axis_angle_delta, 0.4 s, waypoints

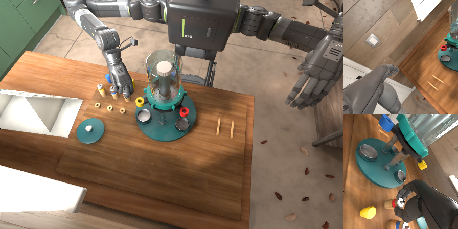R 424 -261 75, 14 -14 -98, 70 71 0, 19, tips 15 29 124, 23 64 125, 6 63 125, -10 40 58, -21 40 53. L 450 308 331, 0 0 -100, -96 29 0, 96, tips 15 22 118, 21 -116 118, 4 -116 119, -12 -117 115, -28 -113 96. Base. Camera 828 25 755, -44 -8 -89, -21 98 1

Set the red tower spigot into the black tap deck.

right position: 0.1 0.1 9.7; gripper: 0.4; thumb: 0.1 1.4 -0.4; index: -0.1 -0.7 -0.2; middle: -0.1 -0.7 -0.3; ring: 0.0 0.1 -0.1; little: 0.0 0.1 -0.2
left position: 0.0 0.0 0.0; rotation: -0.53 -0.85 -0.03 0.1; thumb: 0.0 0.0 0.0; middle: 0.0 0.0 0.0; ring: 0.0 0.1 0.1; little: 0.0 0.0 0.0
